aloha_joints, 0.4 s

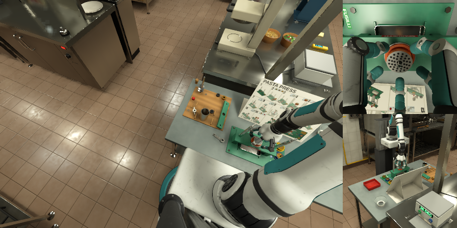R joints 21 27 128 -3 27 -55, 429 -151 127, -3 -1 -100, 80 59 -4, 64, tips 0 -41 147, 38 -12 146, 23 32 146, -23 32 146, -38 -13 146. Torso joints 722. Base. Camera 1 212 890, 43 19 -88, 41 -91 0
[0.375, 0.469, 2.226, -0.056, 0.472, -0.962, 0.41, 0.000, -0.041, 0.147, 0.038, -0.012, 0.146, 0.023, 0.032, 0.146, -0.023, 0.032, 0.146, -0.038, -0.013, 0.146, 0.722, 0.000, 0.000, 0.000]

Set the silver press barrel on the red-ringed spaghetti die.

[0.375, 0.463, 2.226, -0.055, 0.477, -0.963, 0.46, 0.000, -0.044, 0.147, 0.042, -0.013, 0.146, 0.026, 0.035, 0.147, -0.025, 0.035, 0.146, -0.042, -0.014, 0.146, 0.722, 0.000, 0.000, 0.000]
